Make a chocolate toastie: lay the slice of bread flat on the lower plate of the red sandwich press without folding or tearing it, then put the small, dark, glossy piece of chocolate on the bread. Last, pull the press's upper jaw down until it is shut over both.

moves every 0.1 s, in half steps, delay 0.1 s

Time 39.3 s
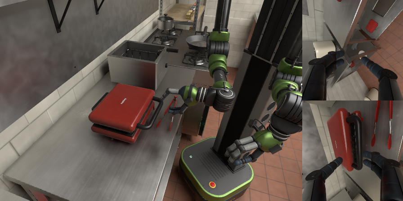C539 R518632412426562526558579480048t500467645i512533646m488533646e583600479 L568634342427567487566575512040t500529646i512473647m488472647e640607419

hold
R503496504
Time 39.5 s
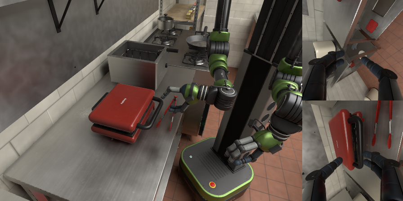C539 R518631412426562526558579480048t500467645i512533646m488533646e583600479 L568634342427567487566575512040t500529646i512473647m488472647e640607419

hold
hold
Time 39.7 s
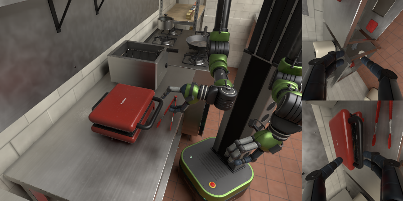C539 R518630412426562526558579480048t500467645i512533646m488533646e583600479 L568634342427567487566575512040t500529646i512473647m488472647e640607419

hold
hold
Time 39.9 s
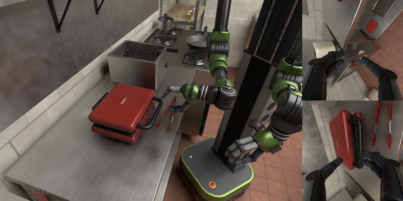C539 R519630412426562526558579480048t500467645i512533646m488533646e583600479 L568634342427567487566575512040t500529646i512473647m488472647e640607419

hold
hold
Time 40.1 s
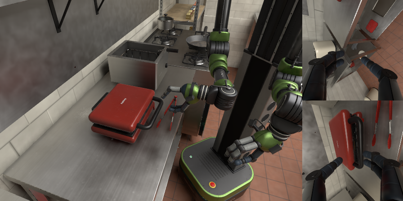C539 R519630412426562526558579480048t500467645i512533646m488533646e583600479 L568634342427567487566575512040t500529646i512473647m488472647e640607419

hold
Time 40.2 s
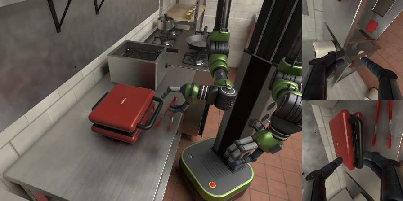C539 R519630412426562526558579480048t500467645i512533646m488533646e583600479 L568634342427567487566575512040t500529646i512473647m488472647e640607419

hold
hold
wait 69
done
